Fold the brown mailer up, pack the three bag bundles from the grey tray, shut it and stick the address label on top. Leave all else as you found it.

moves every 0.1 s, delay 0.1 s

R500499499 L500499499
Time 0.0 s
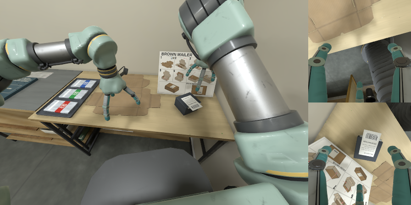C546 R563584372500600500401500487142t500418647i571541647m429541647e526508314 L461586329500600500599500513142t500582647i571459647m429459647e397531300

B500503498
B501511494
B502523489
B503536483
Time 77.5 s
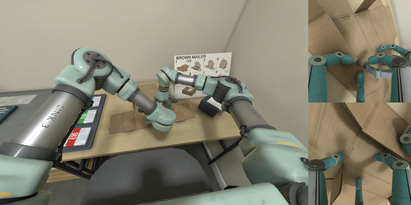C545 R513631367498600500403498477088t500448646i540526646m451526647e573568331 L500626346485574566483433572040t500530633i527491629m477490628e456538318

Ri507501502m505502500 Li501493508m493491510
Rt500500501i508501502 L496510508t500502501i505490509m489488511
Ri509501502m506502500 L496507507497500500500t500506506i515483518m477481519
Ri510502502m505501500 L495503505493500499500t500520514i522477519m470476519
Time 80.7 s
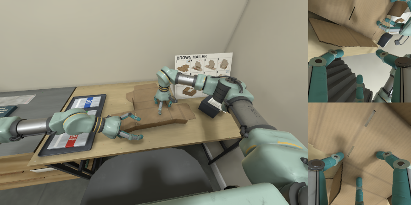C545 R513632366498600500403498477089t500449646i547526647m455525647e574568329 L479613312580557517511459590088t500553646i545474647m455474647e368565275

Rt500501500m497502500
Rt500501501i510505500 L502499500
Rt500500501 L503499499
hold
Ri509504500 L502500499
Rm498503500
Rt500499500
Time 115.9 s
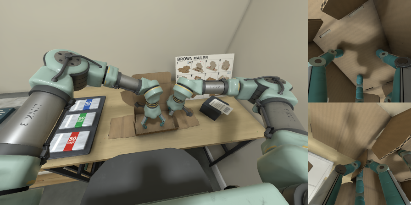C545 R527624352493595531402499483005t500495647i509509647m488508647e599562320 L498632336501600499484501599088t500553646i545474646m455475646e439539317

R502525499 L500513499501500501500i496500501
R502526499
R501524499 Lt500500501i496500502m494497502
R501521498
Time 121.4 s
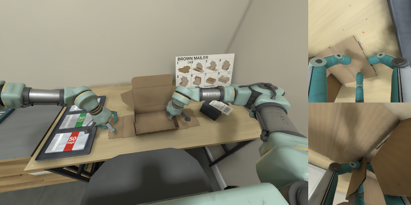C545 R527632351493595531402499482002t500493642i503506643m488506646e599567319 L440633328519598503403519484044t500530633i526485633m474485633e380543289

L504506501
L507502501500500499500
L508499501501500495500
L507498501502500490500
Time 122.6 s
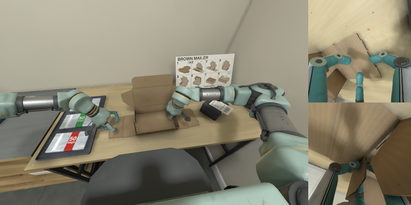C545 R527632352494595532402499483002t500493642i503506643m488506646e600567319 L443632329537593506408537485047t500535634i526485633m474485633e374549283

L507496500t500490497
L507493500t500489497
L509488501t500488496
L512484502t500487496
L515482503t500486495e505489505
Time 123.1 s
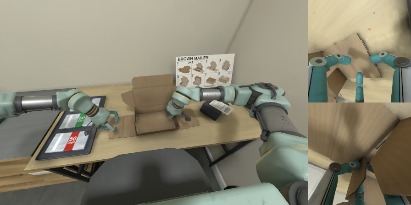C545 R528632352494595532402499483002t500493642i503506643m488506646e600567319 L444629329538592506409538485046t500533634i526485633m474485633e374547283

L518481503t500488495
L513483502t500503501
L512484501t500507503
L506489500t500507503
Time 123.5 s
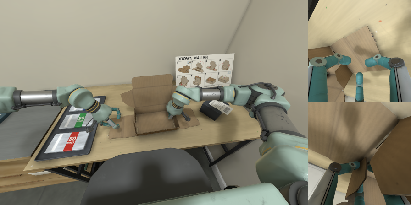C545 R527632351493595531402499482002t500493642i503506643m488506646e599567319 L449623330538592506409539486041t500526632i526485633m474485633e376543285

L499495499t500504501
L483504497
L472511495
L474511495
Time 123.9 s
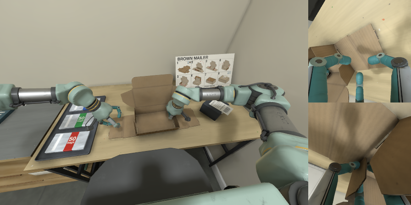C545 R527632351493595532402499482002t500493642i503506643m488506646e599567319 L447623329538592506409539486044t500530633i526485633m474485633e373544282

hold
hold
hold
L501510501499500507500
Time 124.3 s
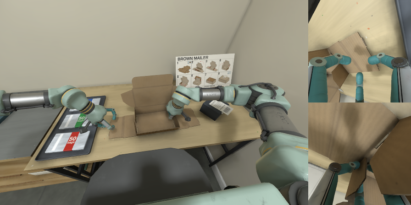C545 R527632351494595532402499483002t500493642i503506643m488506646e599567319 L442625328539592506409539485044t500530633i526485633m474485633e371545280

L500521501498500513500
L502525501498500514500
L505519501499500510500
L508509501500500501500
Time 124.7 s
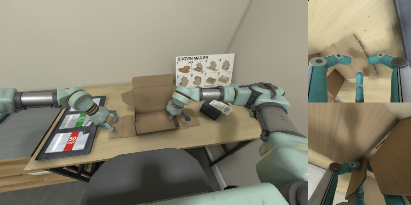C545 R527632351493595531402499483002t500493642i503506643m488506646e599567319 L441632328527596504405527485044t500530633i526485633m474485633e377545287

L510501501501500493500
L510496501502500486500
L510493501503500482500
L511492501503500482500
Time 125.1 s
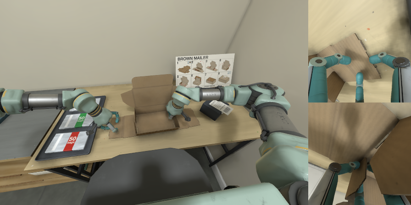C545 R527632351494595532402499483002t500493642i503506643m488506646e599567319 L444632329534594505407534485047t500535634i526485633m474485633e374548284

L512490502503500484500t500492498
L515489502t500489498
L518488503t500486497e501498502
R501511497 L516489502t500485496
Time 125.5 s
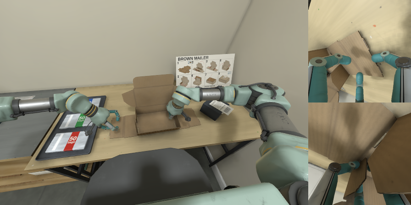C545 R528632352494595532401500483002t500491642i502505643m488504646e600567319 L446629329547588508413548485050t500540635i526485633m474485633e372551280

Lt500482495
Ri497493497 Lt500481495
Ri496492496 Lt500482495
Ri495491496 Lt500482496
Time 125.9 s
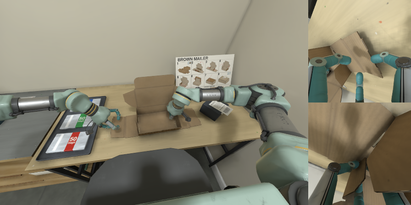C545 R529633352495595532401500483002t500490643i502505643m488503646e600568319 L447628330547588508413548485047t500535632i526485633m474485633e372550281

Ri494491495
Lt500485498
hold
Lt500489501
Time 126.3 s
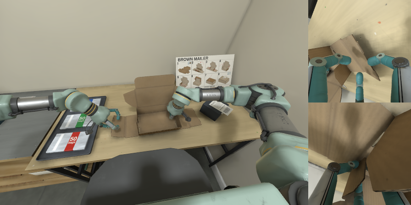C545 R529633352495595532401501483002t500490643i501504643m487503646e600568319 L447627330547588508413548485041t500526628i526485633m474485633e372550281

Lt500494503
Lt500501503
Ri494491495 L499498500500500499500t500504503
L498497499t500506503
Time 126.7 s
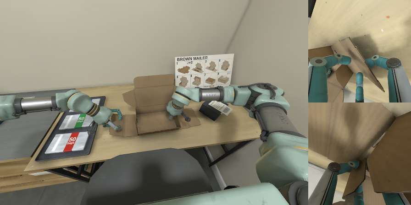C545 R527633352494595532401500483002t500490643i501504643m487503646e599567319 L449628330549587508414549486037t500520632i526485633m474485633e372551281

Ri494490494 L497495499t500507502
Ri493490494 L496492499t500507501
L499489500500500501500t500506501
L502487500500500502500t500504500
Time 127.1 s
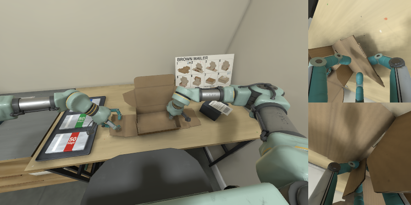C545 R528633352494595532401500483002t500490643i501504643m487503646e599568319 L448627329549587508414550486043t500528634i526485633m474485633e371550280

L507486501500500503500t500503499
L509485501499500503500
L511485501499500503500
L511485501499500503500t500499499
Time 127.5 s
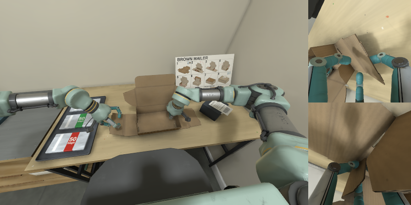C545 R528633352494595532401500483002t500490643i500504643m487503646e599568319 L450622330546588508413547486046t500532633i526485633m474485633e373546283

L512486502500500503500
L511489502t500498499
L507493501500500502500
L501497499t500498500
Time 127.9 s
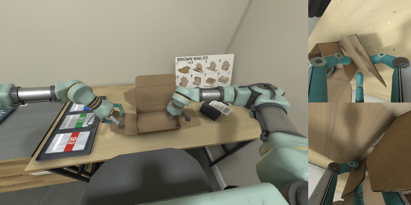C545 R528633352494595532401500483002t500490643i500504643m487503646e599568319 L454618331544590507411544486045t500532633i526485633m474485633e376543285

L492499498t500498500
L483502497499500502500t500497500
L475508496499500503500
Ri493490494 L472516495
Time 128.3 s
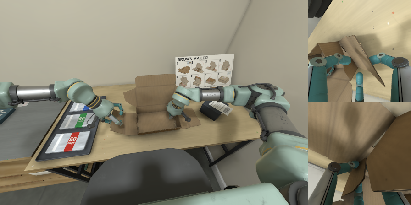C545 R528633352494595532401500483002t500490643i500504643m487503646e599568319 L451618330542591507411542486044t500530633i526485633m474485633e374543283

L473523496500500503500
L478523496
L487516498500500502500t500501500
L495506499
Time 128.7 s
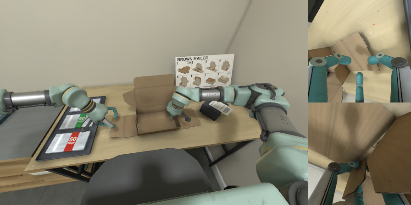C545 R528633352494595532401500483002t500490643i500504643m487503646e599567319 L442626328539592507409540486043t500529633i526485633m474485633e371547280

hold
hold
hold
hold
